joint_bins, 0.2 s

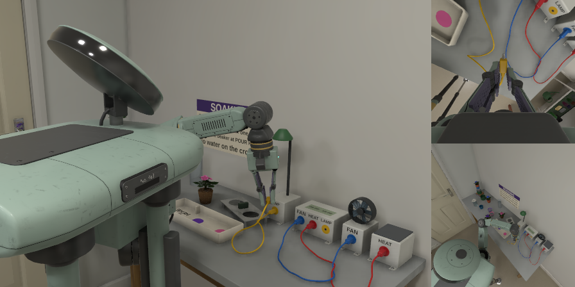R joints -36 115 59 114 58 97 78, 551 -209 186, 8 -12 -99, 23 -96 14, 13. Torso joints 611. Base. Camera -497 -547 603, 88 42 -23, 44 -90 0

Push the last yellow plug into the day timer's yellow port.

159 128 153 106 137 133 153 0 128 128 128 128
